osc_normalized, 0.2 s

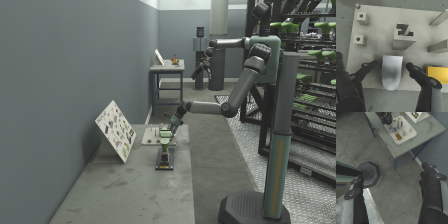R 497 -285 332, 13 61 -78, 98 -20 1, 126, tips 0 -75 145, 23 74 147, 0 74 147, -23 74 147. L 633 209 28, 48 14 -87, 26 -97 -1, 65, tips 0 42 145, 23 -102 129, 0 -40 146, -23 -103 129. Base. Camera 98 1875 773, 29 -90 -32, -95 -30 -1

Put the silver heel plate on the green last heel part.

[0.000, 0.000, 0.000, 0.000, 0.000, 0.000, -1.00, 0.000, 0.000, 0.000, 0.000, 0.000, 0.000, 0.000, 0.000, 0.000, 0.000, 0.000, 0.000, 0.000, 0.000, 0.000, 0.000, 0.000, 0.000, -0.03, 0.000, 0.000, 0.000, 0.000, 0.000, 0.000, 0.000, 0.000, 0.000, 0.000, 0.000, 0.000, 0.000, 0.000, 0.000]
